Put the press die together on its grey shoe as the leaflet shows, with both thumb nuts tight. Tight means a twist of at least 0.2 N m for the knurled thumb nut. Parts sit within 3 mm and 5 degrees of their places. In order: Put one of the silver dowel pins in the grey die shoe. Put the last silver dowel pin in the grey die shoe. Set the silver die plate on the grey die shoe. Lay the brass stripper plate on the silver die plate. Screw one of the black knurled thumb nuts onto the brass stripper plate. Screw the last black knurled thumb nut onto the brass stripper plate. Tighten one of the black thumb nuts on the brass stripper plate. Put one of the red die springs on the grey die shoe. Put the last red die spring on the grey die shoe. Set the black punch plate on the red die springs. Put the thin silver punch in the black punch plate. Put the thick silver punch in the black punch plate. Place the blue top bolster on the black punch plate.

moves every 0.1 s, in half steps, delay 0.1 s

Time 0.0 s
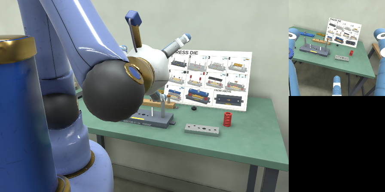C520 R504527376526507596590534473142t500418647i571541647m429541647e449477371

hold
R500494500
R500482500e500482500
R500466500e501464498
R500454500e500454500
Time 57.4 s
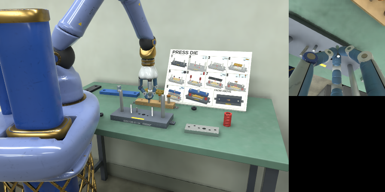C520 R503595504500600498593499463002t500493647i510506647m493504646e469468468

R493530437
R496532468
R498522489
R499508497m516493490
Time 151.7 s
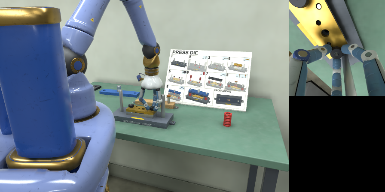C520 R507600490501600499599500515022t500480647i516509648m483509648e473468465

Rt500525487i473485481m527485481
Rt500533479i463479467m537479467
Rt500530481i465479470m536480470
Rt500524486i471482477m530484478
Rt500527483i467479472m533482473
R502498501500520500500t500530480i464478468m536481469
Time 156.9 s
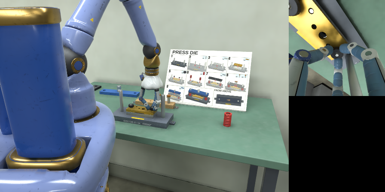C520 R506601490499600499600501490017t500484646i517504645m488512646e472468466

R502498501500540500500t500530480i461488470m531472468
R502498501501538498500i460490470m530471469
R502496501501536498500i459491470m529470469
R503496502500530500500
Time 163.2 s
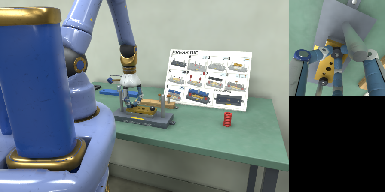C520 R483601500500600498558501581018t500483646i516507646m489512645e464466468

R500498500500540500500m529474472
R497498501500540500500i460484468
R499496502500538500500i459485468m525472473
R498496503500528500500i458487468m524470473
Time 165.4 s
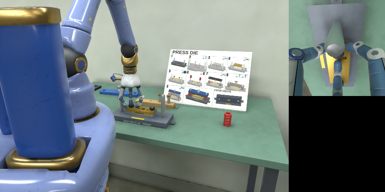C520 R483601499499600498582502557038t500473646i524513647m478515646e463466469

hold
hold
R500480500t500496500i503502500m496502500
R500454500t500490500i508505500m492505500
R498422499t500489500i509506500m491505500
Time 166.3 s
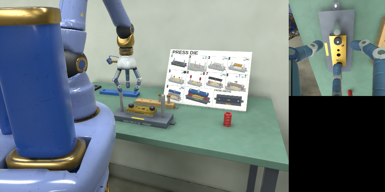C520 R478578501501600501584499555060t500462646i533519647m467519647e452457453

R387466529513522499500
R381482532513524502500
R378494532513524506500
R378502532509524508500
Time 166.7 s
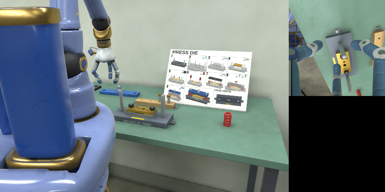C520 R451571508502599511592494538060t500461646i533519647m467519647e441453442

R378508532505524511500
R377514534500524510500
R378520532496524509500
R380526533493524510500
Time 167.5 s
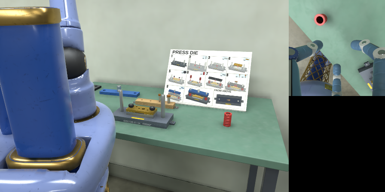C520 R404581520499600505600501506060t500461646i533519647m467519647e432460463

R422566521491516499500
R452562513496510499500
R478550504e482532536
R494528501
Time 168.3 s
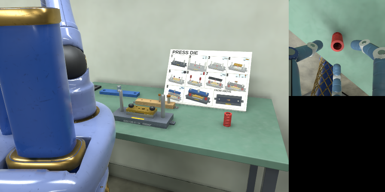C520 R390596524501600499600499496060t500461646i533519647m467519647e420472480

R500502500t500502500i497498500m503498500
R500514500t500504500i496497500m505497500
R501528503t500504500i495497500
R501532503t500504500i495497500m505497500
R501530503502500501500t500504500i495498500m505497500
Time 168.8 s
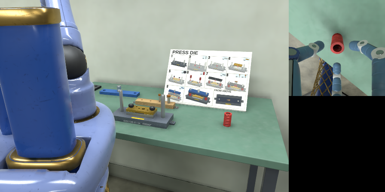C520 R389599524501600499600499496052t500465646i530517647m471517647e419474482

R502524501t500504500i495498500m505497500
R500520500t500504500i495497500m505497500
R500510500t500504501i496497500m505497500
Rt500504501i496497500m505497500
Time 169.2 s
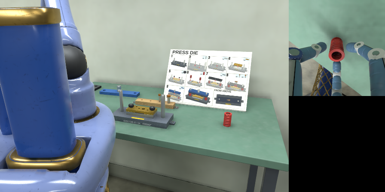C520 R390605524500600499600500496040t500470646i524514647m477514647e417477485

Rt500505500i495497500m505497500
Rt500506500i495497500m505497500
R500500500t500506500i495497500m506497500
Rt500506499i500500499m501500499
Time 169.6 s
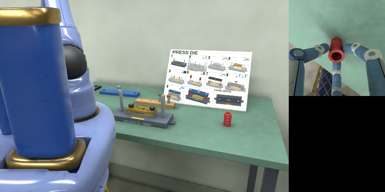C520 R390605524500600499600500496029t500476647i519511647m481511647e417477485

Rt500505498i493496497m508496496
Rt500509495i486492493m514492492
Rt500513494i481489490m519488490
Rm518489490
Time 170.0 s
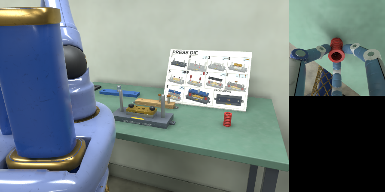C520 R390605524500600499600500496026t500478646i518510647m483510647e417477485

Ri483490491m517490491
Rm517491491
R503496499
R509476497
R521452495500502500500
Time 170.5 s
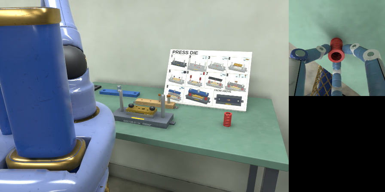C520 R390603524500600499600500496025t500478646i518510647m483509647e418476484

R550438488500508500500
R579434481498510499500
R596434477498512499500
R603438474500512500500
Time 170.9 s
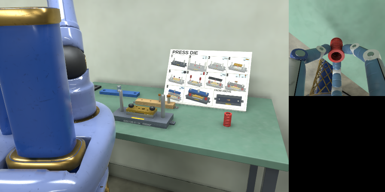C520 R402592521500600499600500491025t500478646i518510647m483510647e425468477

R605444475500514500500
R605448475498514499500
R606452474497512498500
R610452474498512499500
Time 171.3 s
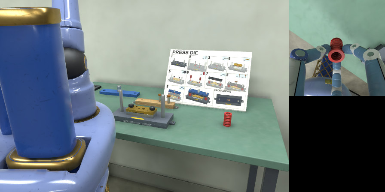C520 R427579516500600500598500480025t500478646i518510647m483510647e437458459

R610454474498514499500
R610458474498514499500
R613462474498514499500
R611468472498514499500
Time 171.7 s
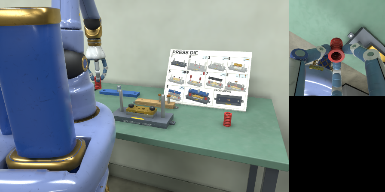C520 R450570510499600499596501470025t500478646i518510647m483510647e442455448

R605476475499514497500
R592488479499512497500
R565506484499508497500
R535520492
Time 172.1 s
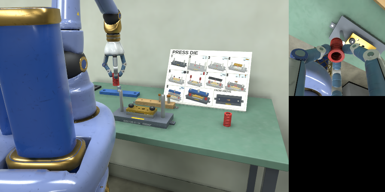C520 R469567506499600500593500462025t500478646i518510647m483510647e445455446

R514518497
hold
hold
hold
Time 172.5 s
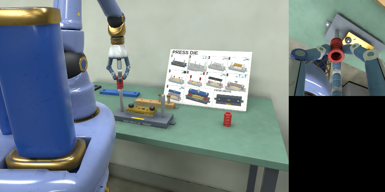C520 R471570505500600499593500462025t500478646i518510647m483510647e446455448

R502508497
R503520492
R502526494
R501532498
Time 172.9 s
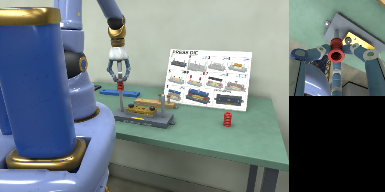C520 R471572504500600499593499462025t500478646i518510647m483510647e446455449

R500548500
R500562500
R500572500e528522554
R500572500
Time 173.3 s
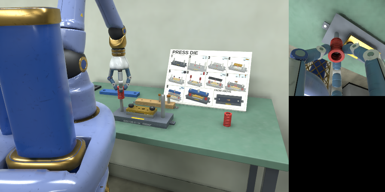C520 R471584504500600499593499462025t500478646i518510647m483510647e449458457

R501564498
R499552497
R498536499
R500522500
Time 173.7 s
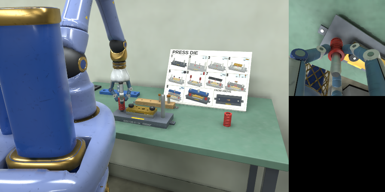C520 R471597504500600499593499462025t500478646i518510647m483510647e454463468

hold
hold
hold
R500500500t500513494i484489491m517492492
Rt500510495i487492493m513494494
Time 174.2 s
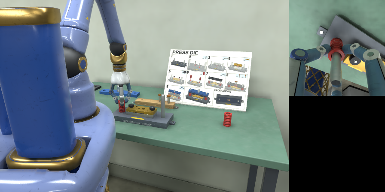C520 R471599504500600499593500462025t500478646i518510647m483510647e455464470

Rt500503499i495497498m504498498
Rt500499500i500501500m499500500
Rt500499500i501501500
Rt500498500i501501500m499501500
Rt500498500i502501500m498501500
Rt500495500i505503500m494503500
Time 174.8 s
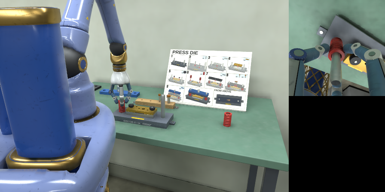C520 R471599504500600499593500462030t500475647i520512647m481511647e455464470

Ri505503500m494504500
hold
hold
hold
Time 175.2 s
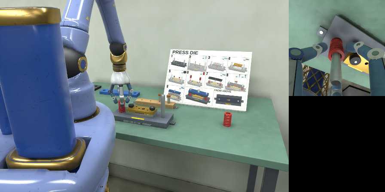C520 R471599504500600499593500462042t500471647i525514647m475515647e455464470

hold
R500482500t500495500i504503500m495502500
R500460500t500491500i508505500m492504500
R500430500
R506408499
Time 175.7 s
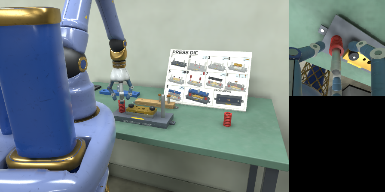C520 R471593504500600499593500462054t500464647i530518647m470517647e453462467

R534414489505492496500
R567432481510482492500
R594456473512474489500
R608474467511472484500
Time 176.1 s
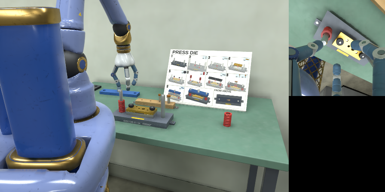C520 R481576502504600505595498470060t500462647i533519647m467519647e449456451

R613486466509470480500
R614492465506470480500
R616494466501472481500
R616496469498472482500
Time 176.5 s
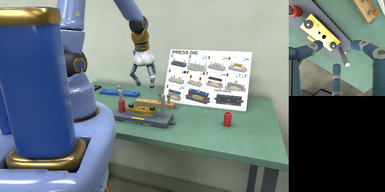C520 R508573494515598514599486494060t500462647i533519647m467519647e454456447

R616498469494470484500
R615500468490472486500
R616502469488472489500
R615504470487472494500
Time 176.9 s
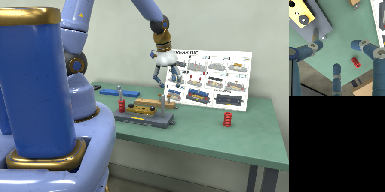C520 R530573489521597513597478513060t500462647i533519647m467519647e462458449

R616506469487472498500e580536507
R616508469486470503500
R616510469487470508500
R618512470486470513500
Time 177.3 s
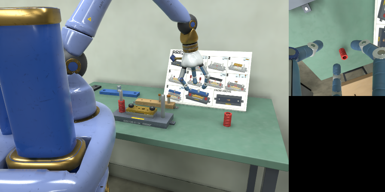C520 R554574482517598507592481536060t500462647i533519647m467519647e479466451

R618516470488472514500
R613524471490472515500
R596542477491476513500
R576562482495482511500
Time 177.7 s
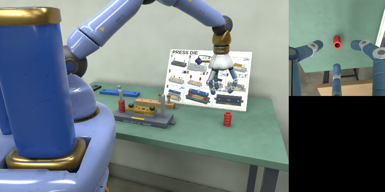C520 R578579475504600501583496555060t500462647i533519647m467519647e500483452

R541572490497490505500
R514570497
R501554503
R499534502501500498500
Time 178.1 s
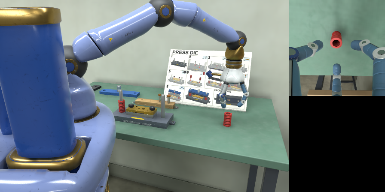C520 R586593473500600498580501561060t500462647i533519647m467519647e512501453

R500516500
hold
hold
hold
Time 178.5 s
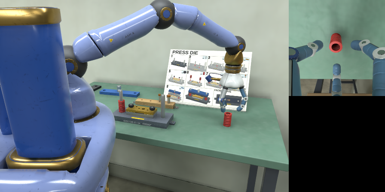C520 R586596473500600499580501561060t500462647i533519647m467519647e513503453

R498514499t500503500i497498500m503498500
R499530497t500505500i495497500m505497500
R499534497t500505500m505497500
R499528497t500505500i495497500m506497500
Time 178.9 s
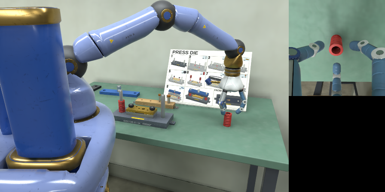C520 R586601473500600499580501561051t500466647i529517647m471516647e514505454

R498524499t500505500i495497500m506497500
R500520500t500505500i495497500m506497500
R500512500t500505500i495497500m506497500
Rt500505500i495497499m506497499
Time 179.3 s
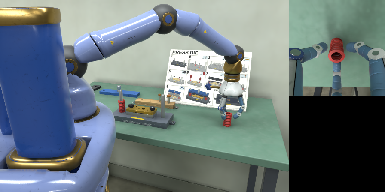C520 R586605473500600499580501561037t500472647i523514647m478513647e515507454

Rt500505500i495497499m506497499
Rt500505500i495497500m505497500
Rt500505500m504497500
Rt500501500i500499500m501499500
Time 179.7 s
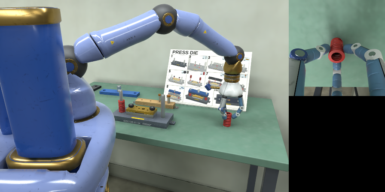C520 R586605473500600499580500561028t500477647i519511647m482511647e515507454

R500500500t500505498i494496497m507496496
Rt500510495i487492493m513492492
Rt500513494i484491491m517490490
Rm515491491
Rm515491492
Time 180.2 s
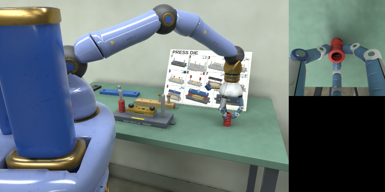C520 R586605473500600499580500561024t500479646i518510646m484510646e515507454

hold
R499494502
R492474502
R479452502
R451434507
